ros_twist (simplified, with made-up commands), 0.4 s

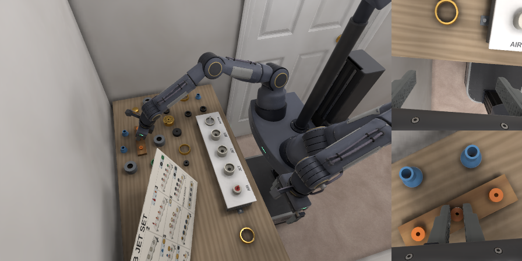R 741 -170 859, 39 -16 -91, -37 -93 0, 17. L 282 358 1007, 9 0 -100, 0 -100 0, 110. Base. Camera 648 570 1812, -16 -59 -79, -97 25 0

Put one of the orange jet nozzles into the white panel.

right_twist: {linear: {x: -0.004, y: 0.001, z: 0.058}, angular: {x: 0.02, y: 0.00, z: 0.02}}
right_gripper: {position: 0.000}
left_twist: {linear: {x: 0.000, y: 0.000, z: 0.000}, angular: {x: 0.00, y: 0.00, z: 0.00}}
left_gripper: {position: 0.110}
cmd_vel: {linear: {x: 0.000, y: 0.000}, angular: {z: 0.000}}
